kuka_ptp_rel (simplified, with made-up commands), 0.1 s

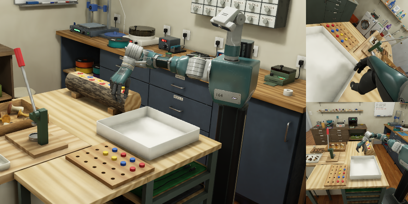R joints 112 98 -91 123 80 -78 30, 415 -387 151, -2 -1 -100, 100 -9 -2, 34, tips 15 22 125, 24 71 126, 6 72 126, -10 40 66, -21 39 59. Torso joints 615. Base. Camera 1965 556 800, -84 -42 -34, -47 88 6

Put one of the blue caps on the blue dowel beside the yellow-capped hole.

PTP_REL {A1 -1.44, A2 -4.33, A3 -0.49, A4 -2.13, A5 -1.70, A6 0.93, A7 2.80}
GRIP(34.7)
